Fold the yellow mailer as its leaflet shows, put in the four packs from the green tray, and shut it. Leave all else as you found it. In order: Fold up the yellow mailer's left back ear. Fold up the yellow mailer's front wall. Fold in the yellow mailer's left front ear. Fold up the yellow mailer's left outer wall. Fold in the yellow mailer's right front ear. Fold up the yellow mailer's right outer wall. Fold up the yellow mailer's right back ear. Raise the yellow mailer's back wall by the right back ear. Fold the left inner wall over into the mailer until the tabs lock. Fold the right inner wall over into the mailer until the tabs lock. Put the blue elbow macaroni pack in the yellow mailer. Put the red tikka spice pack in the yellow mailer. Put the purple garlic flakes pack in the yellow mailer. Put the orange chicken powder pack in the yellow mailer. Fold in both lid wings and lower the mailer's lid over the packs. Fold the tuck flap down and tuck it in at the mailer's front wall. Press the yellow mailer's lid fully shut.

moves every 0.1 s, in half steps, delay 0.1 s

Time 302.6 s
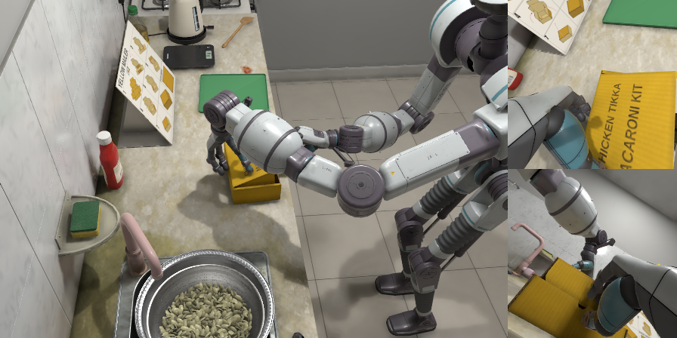C545 R522780550415551487449414492024t522536653i530580654m506580654e660809637 L486778532545585473568448449101t521502653i530381654m506382655e567731464

Li501507501
R499504502 L503500500503500502500
R499508502501500496500 L504502498506496505500t500499500i501506501
R502510501 L505504496510494507500i501504501m500501500
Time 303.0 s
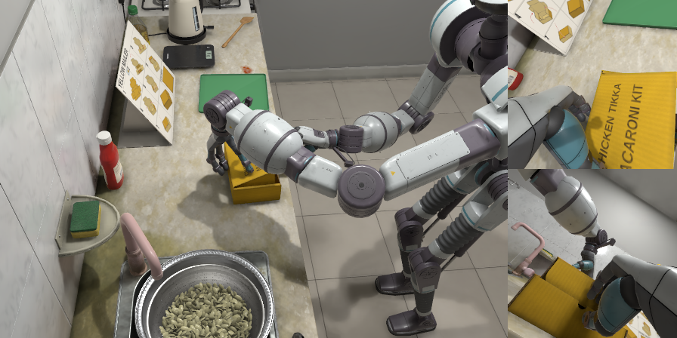C545 R522781550415552487449414492025t522536653i530581655m506580654e660809638 L486778532544586474569449449100t521502653i530382655m506382655e568732462

R502510501501500496500 L505504496511494509500
R503512502 L506506499511496509500
R503506502 L506504499510496507500t501499500i500502500
R510496503 L506506499510496507500i500502500
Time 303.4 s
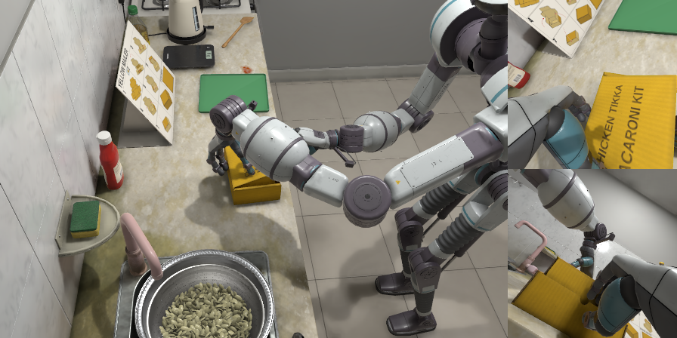C545 R523783550417554487446416491024t522536653i530580655m506580654e661809639 L487779532539590482575457449099t521502653i530383655m506382655e572735457

R518480503i501503500 L504506498508498509500i501500500
R523470503 L502506497508498509500t501497501
R528466503i500498499e498496516 L503506500508498509500t500490501i500505500m500503500
R528466503 L501508498509498512500t500483501i499509501m500505500
